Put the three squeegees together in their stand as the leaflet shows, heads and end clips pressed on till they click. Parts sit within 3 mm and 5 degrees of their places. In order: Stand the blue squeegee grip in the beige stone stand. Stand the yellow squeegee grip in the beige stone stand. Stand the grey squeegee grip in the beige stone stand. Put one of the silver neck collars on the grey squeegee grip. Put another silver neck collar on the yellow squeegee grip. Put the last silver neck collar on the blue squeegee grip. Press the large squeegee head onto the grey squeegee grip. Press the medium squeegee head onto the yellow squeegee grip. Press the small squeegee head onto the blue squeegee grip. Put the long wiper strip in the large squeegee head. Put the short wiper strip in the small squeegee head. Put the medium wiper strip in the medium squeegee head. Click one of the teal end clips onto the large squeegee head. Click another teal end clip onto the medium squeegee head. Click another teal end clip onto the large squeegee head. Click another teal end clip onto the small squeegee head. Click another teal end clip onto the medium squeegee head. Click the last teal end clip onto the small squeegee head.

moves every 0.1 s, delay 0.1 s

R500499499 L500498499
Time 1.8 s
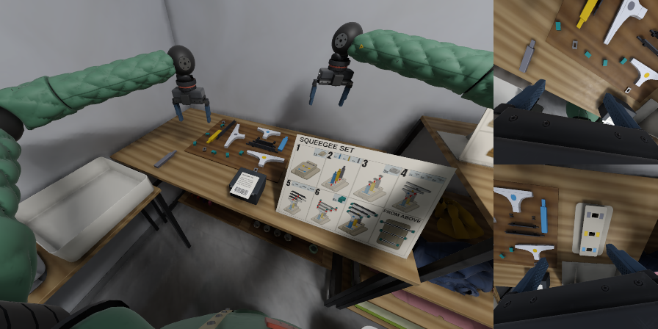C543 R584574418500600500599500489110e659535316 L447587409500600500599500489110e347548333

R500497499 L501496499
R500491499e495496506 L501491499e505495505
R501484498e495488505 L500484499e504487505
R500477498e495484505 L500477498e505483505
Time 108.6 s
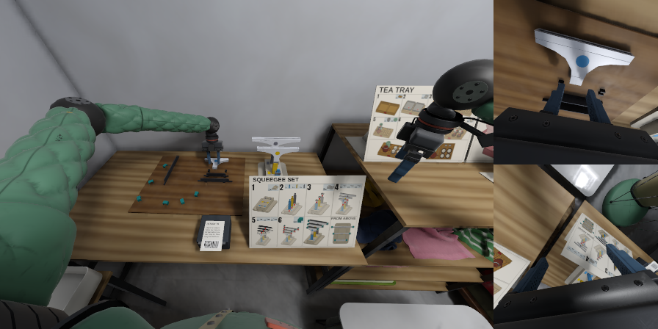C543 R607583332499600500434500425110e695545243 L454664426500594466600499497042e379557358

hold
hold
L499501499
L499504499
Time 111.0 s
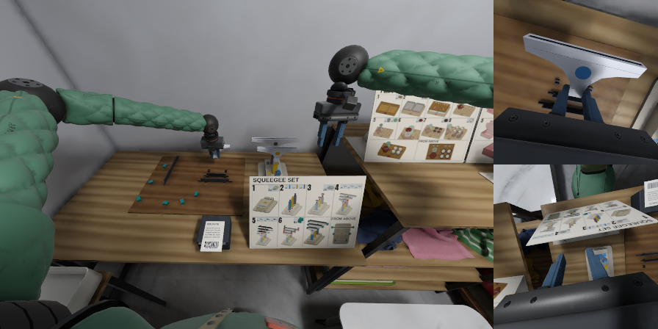C543 R564581359500597477400500501040e672531299 L459648424500598518600500498025e366543349

R447497531493529502500e461496544 L517452490535500499500
R448498531493528503500e463500539 L517454490535500499500
R446498533493529504500e463502537 L518452488537500499500
R444497534494531504500 L518453487536500499500
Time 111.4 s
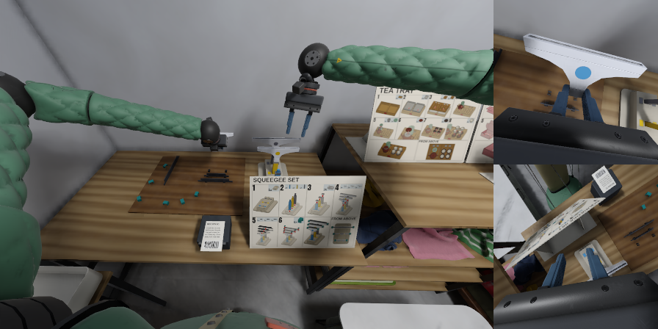C543 R541580373485594468410500543040e656527317 L467628420502576565600500498025e358536342

R443497535494532505500 L517458487533499499500
R440498537494533507500 L515467487528499500500e510515510
R440499539495533508500 L512479490520500500500e511511510
R442499539497532508500 L507489494512500500500e510508508
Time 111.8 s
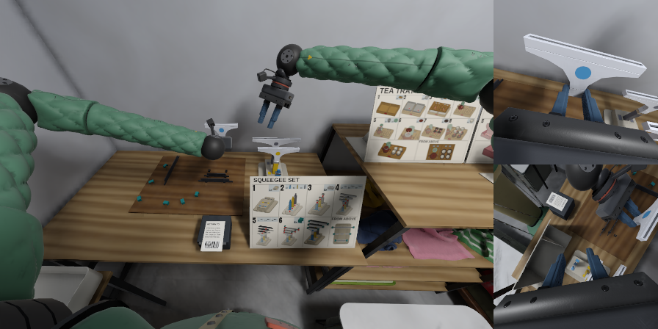C543 R515580389464589471439501579040e641528330 L474613414502541591600499498025e358540342

R442500539498533509500 L503496497e508507506
R445503537498532509500
R452507534499529508500 L501498499
R463511527500523507500
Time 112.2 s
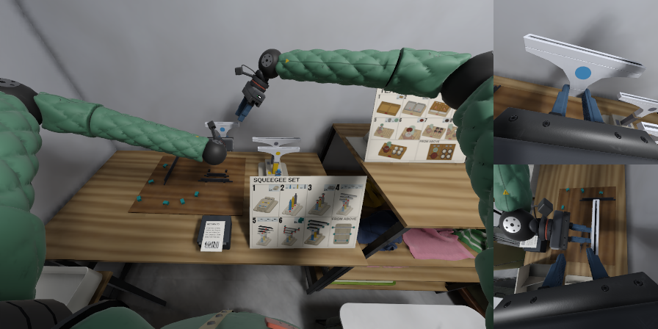C543 R491582406445583488481501598040e627528339 L475611413502534594600499498025e359542343

R476513518501516505500
R489513510501509503500
R496509504501504502500
R501505500
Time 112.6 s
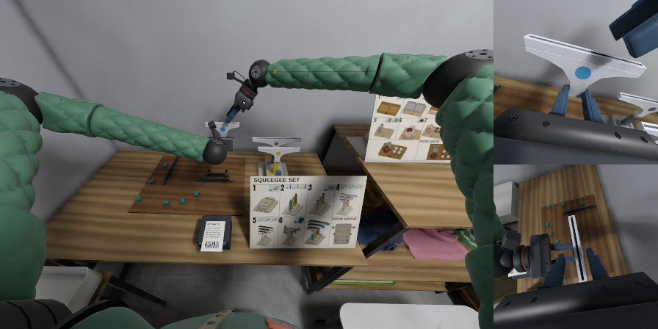C543 R481588413439579500501501600040e620529343 L475611413502535594600499498025e360542343

R502501499
hold
hold
hold
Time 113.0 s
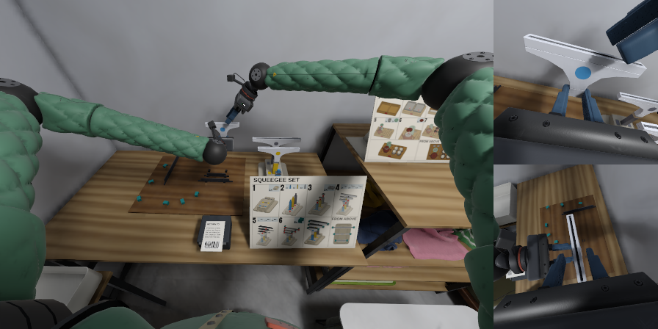C543 R481589413438579501502501600040e620530343 L475611413502535594600499498025e360542343

hold
R503499499 L502498499
R504499498 L503498499
hold
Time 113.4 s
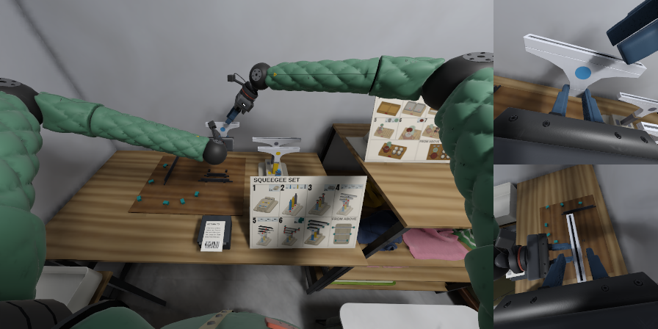C543 R482589413439579501502500600040e621530343 L475611414502535594600499498025e360542343

hold
hold
R499501499
R497503499
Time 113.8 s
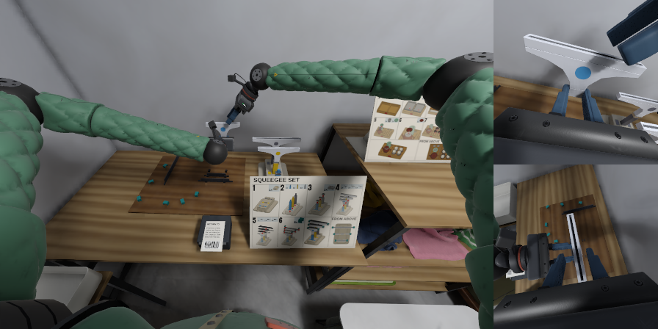C543 R482589413439579501502500600040e621530343 L475611414502535594600499498025e360542344

R494507499
R492510499501501500500
R490512499
R490513499
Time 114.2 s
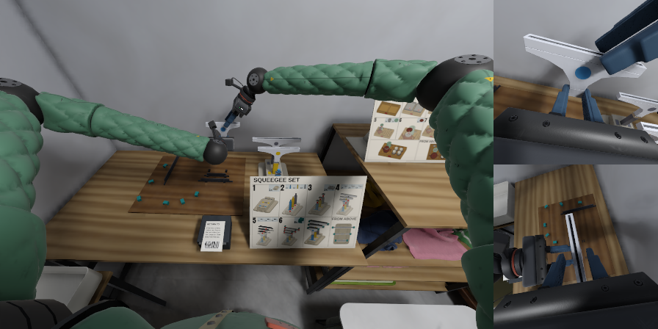C543 R478593413439579501502500600040e619531344 L475611414502535594600499498025e360542344

R490513499
R490512499
R493508499
R496505499
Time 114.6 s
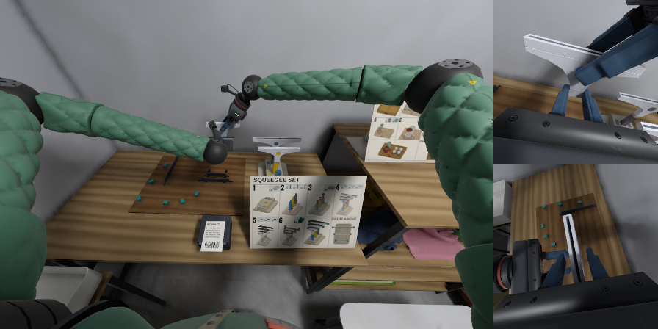C543 R474599413439579502502500600040e615533346 L475611414502535594600499498025e360542344

R499501498
hold
hold
hold
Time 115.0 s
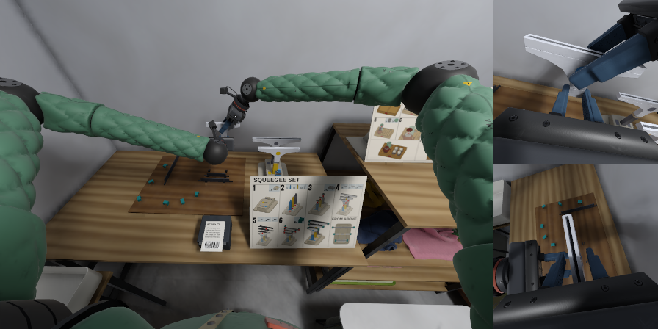C543 R473600413439579502502500600040e614534347 L475611413502535594600499498025e360542344

R501498499500500500460
hold
hold
hold
